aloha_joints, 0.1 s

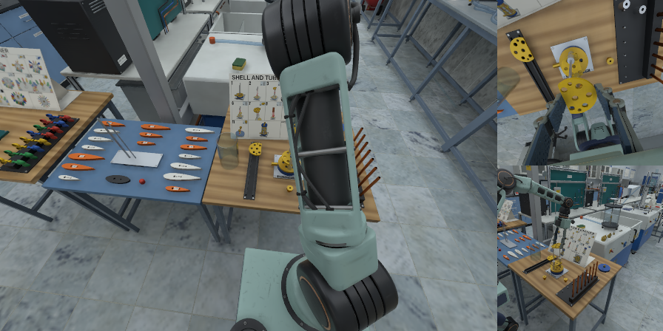R joints -30 40 -44 83 24 83 -17, 511 13 241, -26 0 -97, 0 -100 0, 58. Torso joints 378. Base. Camera -7 144 704, 58 7 -81, 12 -99 0
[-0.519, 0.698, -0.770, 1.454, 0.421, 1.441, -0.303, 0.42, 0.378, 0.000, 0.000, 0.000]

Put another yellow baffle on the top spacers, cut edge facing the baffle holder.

[-0.516, 0.703, -0.766, 1.460, 0.423, 1.431, -0.306, 0.35, 0.378, 0.000, 0.000, 0.000]
